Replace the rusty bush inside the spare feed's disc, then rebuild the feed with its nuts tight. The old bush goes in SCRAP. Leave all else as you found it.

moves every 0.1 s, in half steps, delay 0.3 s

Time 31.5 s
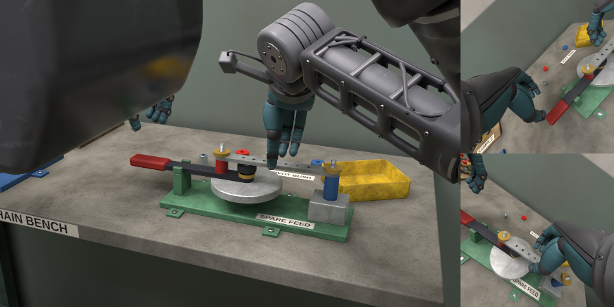C522 R517570421492599506522496597035t515522624i521571625m504572625r488573622e569541322 L465563445500600500440500420040t515481624i521426625m504426625r488425622e358503422

Rt500506500i500495500m500494500r500493500
Rt500512500i500489500m500488500r500488500
Rt500509500i500492500m500492500r500492500
Rt501508498i500497499m500498499r500495500
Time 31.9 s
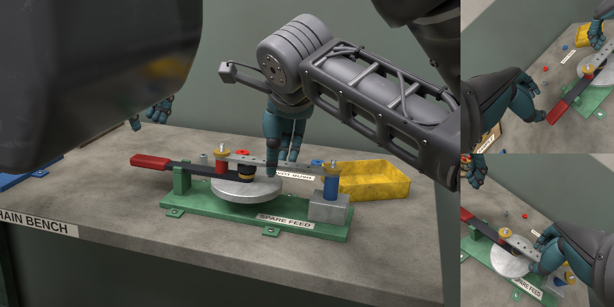C522 R517572421492599506522496597034t515522624i521571625m504571625r488572622e568541321 L465563445500600500440500420040t515481624i521426625m504426625r488425622e358503422

Rt502517494i499492497m500498498
Rt503528489i499485495m500494497
Ri499484494m500492497r500499499
Rt503526489i500482494m500491497r501494498 L500500500
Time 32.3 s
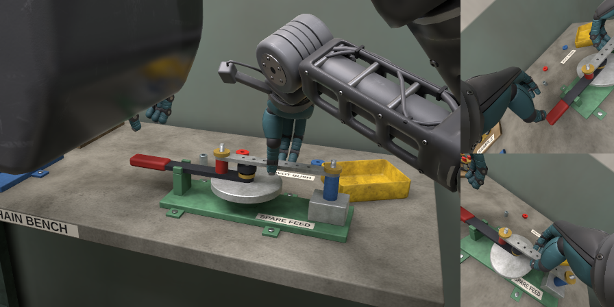C522 R517572421492599506522496597019t515530624i521565625m504564625r488562622e568541321 L465563445500600500440500420040t515481624i521426625m504426625r488425622e358503422

Rt503527489
hold
Rt502527489
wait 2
R500488500
R500476500
R501466502
